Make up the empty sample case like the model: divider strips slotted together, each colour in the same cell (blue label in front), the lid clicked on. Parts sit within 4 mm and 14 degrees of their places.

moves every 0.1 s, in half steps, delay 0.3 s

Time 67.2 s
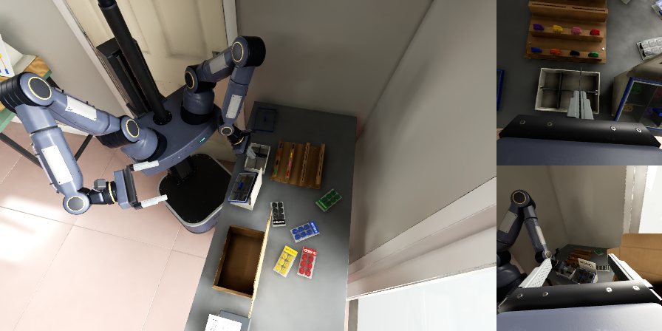C561 R430684345592516535533512406110e354622379 L501766414547587488475500403001e499644441

L498498501
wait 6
L500502503500498500500
L500506503
L500510503498498501500
L500510503
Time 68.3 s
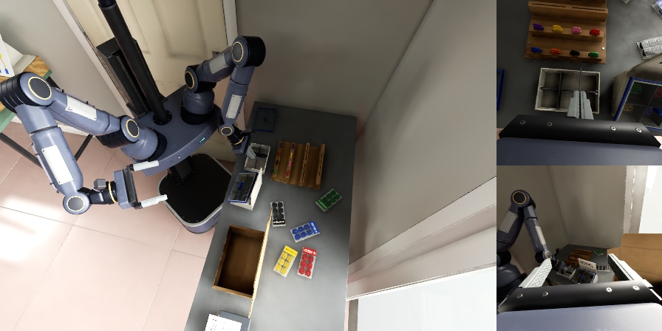C561 R430684345592516535533512406110e354622379 L501766414547587488474500403001e499644441

L500510503
L501510502
L503510500
L503510500
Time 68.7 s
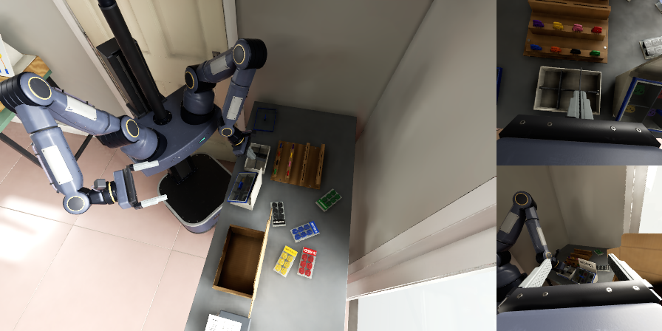C561 R430684345592516535533512406110e354622379 L501768414547588488476500403001e500646440

L500508500499500496500
L498508501500500493500
L497508502498500491500
L497508502496500488500
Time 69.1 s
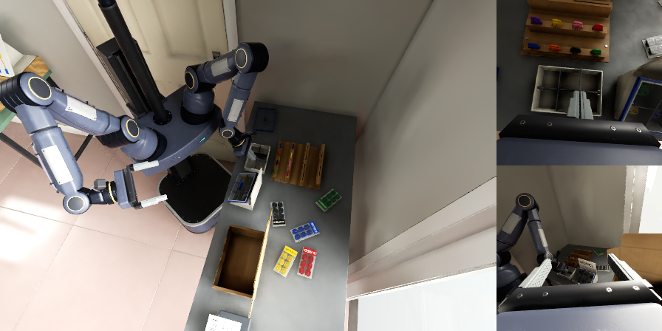C561 R430684345592516535533512406110e354622379 L502771414547588488476500403001e502648439

L497508502497500490500
L498508501e510522490
L500510503e520520503
L500510503e519520505
